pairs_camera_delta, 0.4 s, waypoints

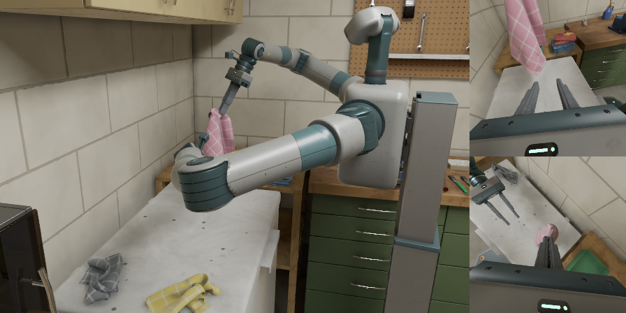R -48 -176 1490, -45 88 13, -42 -34 84, 2. L -75 67 1364, 22 25 94, 96 9 -25, 46. Base. Camera 665, 1 -95 -30

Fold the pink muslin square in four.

R: position x=-5 y=+2 z=-3 rotation rx=+0.5 ry=+17.5 rz=+4.6 grip=-1 | L: position x=+7 y=-5 z=+1 rotation rx=+2.1 ry=-2.5 rz=-1.7 | base forward=+0 left=+0 turn_left=+0.0
